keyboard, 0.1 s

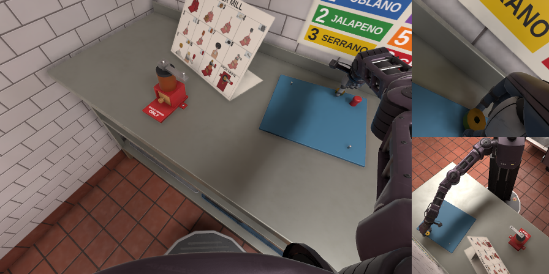R 490 491 519, 0 100 0, 66 0 75, 15, tips 13 20 104, 13 58 106, 5 36 63, -8 34 55, -18 33 50. Base. Head -2 57. Camera 514, 0 84 54, 100 0 0

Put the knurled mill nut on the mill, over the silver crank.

> x15 thumb 0 3 -1 index 0 -3 -1 ring 0 0 -1
